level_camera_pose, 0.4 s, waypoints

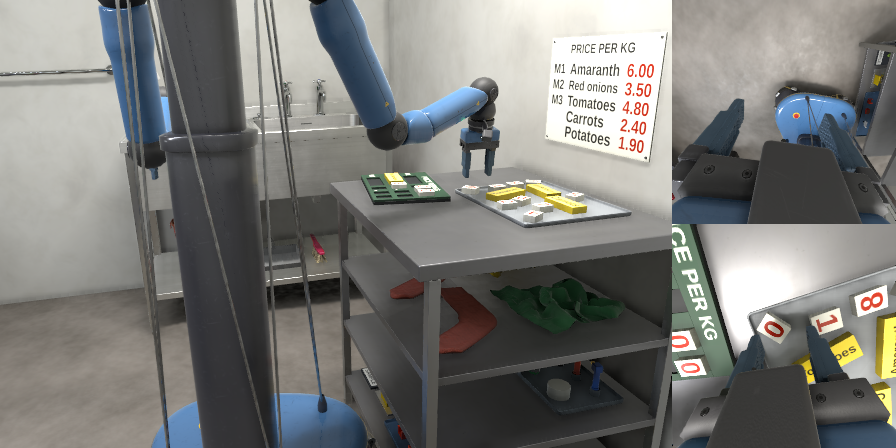R 384 329 1505, 1 99 16, 99 -3 13, 54. L -507 334 1621, 0 100 0, 100 0 -5, 94. Base. Camera 1216, -1 30 95, 100 3 0
R596582626501599516599497513054 L373583655500600500600500495094 B500500500

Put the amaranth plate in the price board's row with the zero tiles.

R634584618506600503598493517054
